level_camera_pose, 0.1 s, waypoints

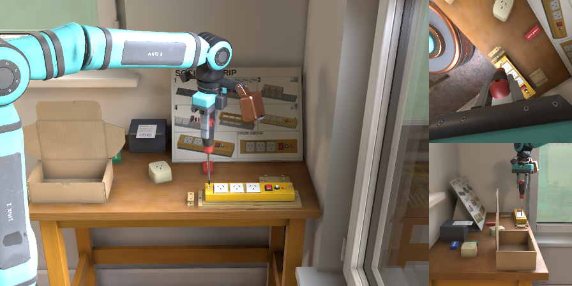R -15 693 1376, -3 100 1, 45 0 89, 31. Base. Camera 918, 0 47 88, 100 0 0
R496673594497600501545500589031 B500500500

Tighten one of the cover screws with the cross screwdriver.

R496673594497600499458500591022
